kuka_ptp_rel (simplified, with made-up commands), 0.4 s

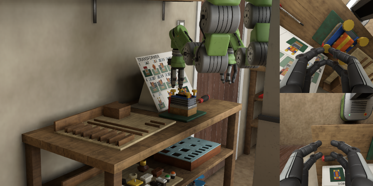R joints 51 -24 88 49 61 -149 -79, 332 -504 135, 0 0 -100, 0 100 0, 22, tips 18 -19 147, 18 19 147, -18 19 147, -18 -19 146. L joints -45 21 57 29 51 -136 44, 463 -180 140, 0 0 -100, -62 79 0, 9, tips 18 12 146, 18 -13 146, -18 -6 144, -18 6 144. Torso joints 759. Base. Camera -513 1476 536, 57 -79 -22, -81 -59 2

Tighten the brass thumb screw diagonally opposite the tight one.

R: PTP_REL {A1 -0.02, A2 -0.10, A3 0.07, A4 0.05, A5 0.01, A6 -0.02, A7 0.04}
R: GRIP(22.6)
L: PTP_REL {A1 -0.78, A2 5.20, A3 -9.37, A4 5.34, A5 1.87, A6 -2.41, A7 -44.53}
L: GRIP(0.0)
L: SET_thumb({thumb_x -0.1, thumb_y 1.0, thumb_z 0.2})
L: SET_index({index_x 0.0, index_y -0.9, index_z 0.5})
L: SET_middle({middle_x 0.0, middle_y -1.1, middle_z 0.5})
L: SET_ring({ring_x 0.0, ring_y 1.1, ring_z 0.5})
